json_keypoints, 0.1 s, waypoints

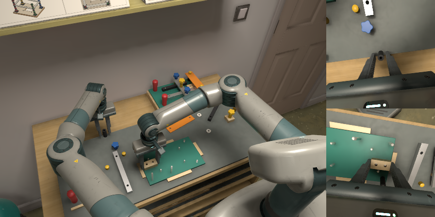R 525 102 43, 0 0 -100, 0 100 0, 61. L 773 236 46, 0 0 -100, 0 100 0, 33. Base. Camera -33 321 1014, 62 -30 -72, -41 -91 3
{"right": {"points": [525.0, 102.0, 163.3, 524.5, 61.6, 43.2, 524.5, 142.9, 43.4]}, "left": {"points": [773.1, 236.3, 165.6, 772.6, 262.8, 45.6, 772.7, 209.6, 45.7]}, "base": [0.0, 0.0, 0.000]}

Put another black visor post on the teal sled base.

{"right": {"points": [525.1, 101.5, 159.3, 524.5, 64.1, 39.2, 525.1, 139.4, 39.3]}, "left": {"points": [772.0, 236.0, 162.6, 771.9, 262.7, 42.6, 771.9, 209.4, 42.6]}, "base": [-0.3, 0.7, 0.000]}
